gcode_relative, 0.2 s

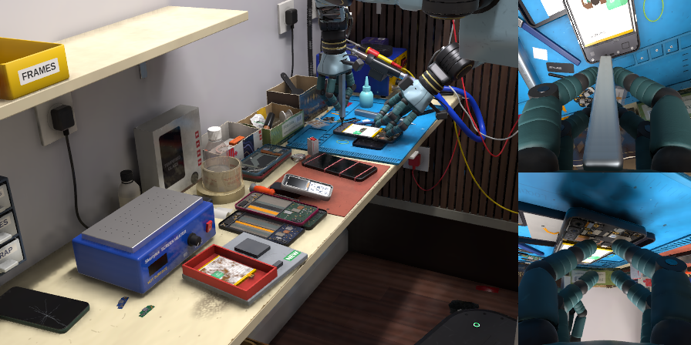R 377 -26 44, 54 47 -70, -65 76 0, 14, tips 19 -15 131, 19 15 131, -19 15 131, -19 -14 131. L 523 -15 76, -1 -3 -100, 8 100 -3, 7, tips 19 12 131, 19 -10 131, -19 -5 130, -19 6 130. Base. Camera -528 1255 645, 66 -62 -42, -70 -71 -5

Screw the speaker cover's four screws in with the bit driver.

T1 G91 G1 X0.0 Y0.0 Z0.0 A0.0 B0.0 C0.0 S17.4
T2 G91 G1 X-0.5 Y-4.2 Z-0.5 A0.0 B0.2 C-11.7 S0.0
